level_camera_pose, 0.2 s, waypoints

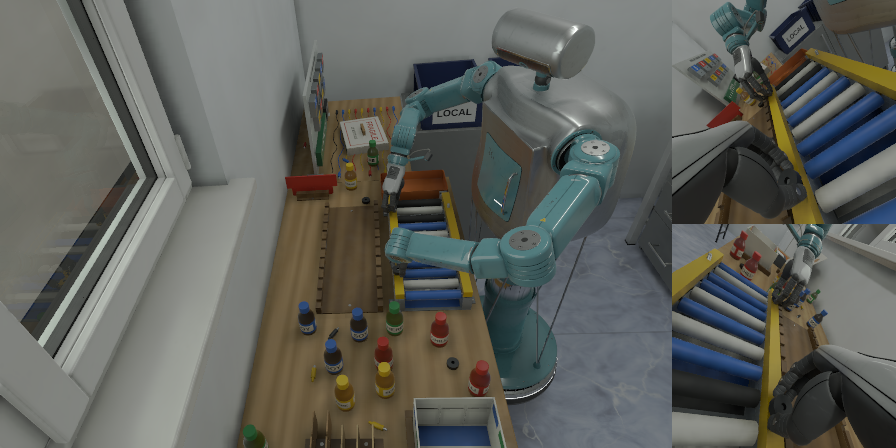R 102 933 1142, 0 100 0, -51 0 -86, 20, tips 10 29 124, 22 61 124, 4 67 125. L 87 933 864, 0 100 0, 13 0 -99, 19, tips 20 -30 124, 20 -64 124, 4 -63 124. Base. Camera 1013, -6 65 75, 100 9 0
R525733535500600500449500414020t500500500i500500500m500500500 L522733466500600500513500401019t500500500i500500500m500500500 B500500500

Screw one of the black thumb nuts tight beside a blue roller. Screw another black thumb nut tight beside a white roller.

R525733536500600500438500421005t515532487i499485494m501488495 L522733467500600500496500400004t491471487i500518493m501507497
